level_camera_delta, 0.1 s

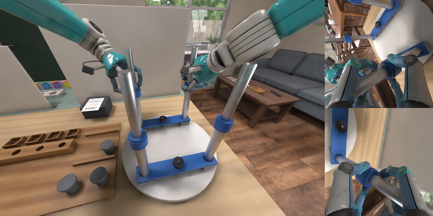R 96 159 393, -36 66 66, 41 -53 74, 30, tips 0 -32 122, 12 0 117, 0 12 117, -32 0 123. L -87 159 332, 67 65 -36, -74 53 -40, 29, tips 0 30 123, 12 0 116, 0 -12 117, -34 0 123. Base. Head -8 36. Camera 1170, 0 59 81, 100 0 0

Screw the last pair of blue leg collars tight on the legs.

R502499500501503499485t500515495i500500500m500500500r522500492 L500500498499503500485t500487495i500500500m500501500r524499492
